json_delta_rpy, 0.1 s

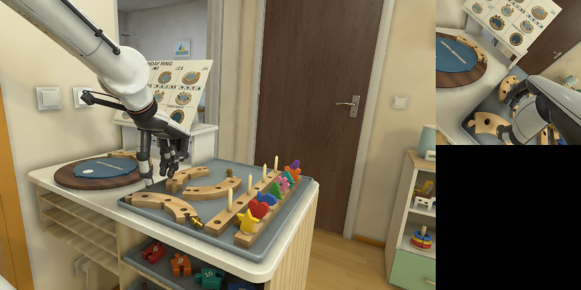R 517 66 84, 2 1 -100, 99 16 2, 56, tips 21 27 177, 34 105 178, 9 105 178, -14 57 94, -30 55 84. Base. Camera 53 -385 326, 84 49 -24, 51 -86 4

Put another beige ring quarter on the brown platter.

{"arm": {"position": {"x": -1.7, "y": -2.8, "z": -4.8}, "rotation": {"roll": 0.0, "pitch": 0.1, "yaw": 0.4}}}
